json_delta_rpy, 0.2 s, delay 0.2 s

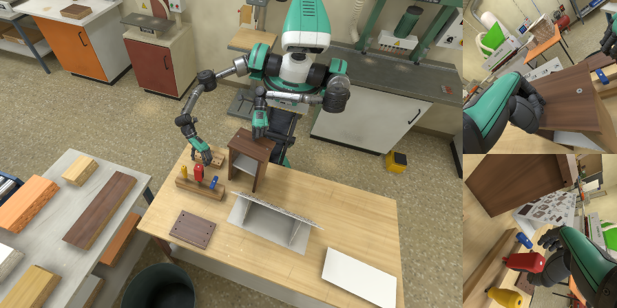R 600 -320 238, 42 -1 -91, 1 100 0, 62, tips 15 9 124, 21 85 126, 4 86 125, -12 86 121, -28 88 109. L 444 -91 335, 29 7 -95, -92 -23 -30, 0, tips 21 -44 80, 17 -50 125, 6 -44 75, -10 -40 66, -22 -39 60. Base. Camera 1208 30 1209, -58 -18 -80, -33 94 3

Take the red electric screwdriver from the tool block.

{"right": {"position": {"x": 1.1, "y": 0.7, "z": -3.9}, "rotation": {"roll": -0.4, "pitch": -0.3, "yaw": 1.0}}}
